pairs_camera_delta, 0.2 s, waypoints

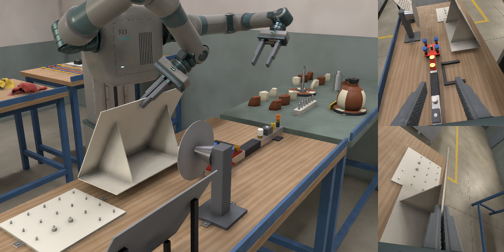R -156 -77 1300, -70 70 -14, -70 -64 32, 3. L 309 -271 1660, -44 84 -32, -79 -20 58, 57. Base. Camera 648, -1 -94 -33

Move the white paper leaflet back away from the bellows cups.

R: position x=+1 y=+20 z=+18 rotation rx=+0.5 ry=+0.2 rz=+0.3 grip=-3 | L: position x=+0 y=+0 z=-1 | base forward=+0 left=+0 turn_left=+0.0
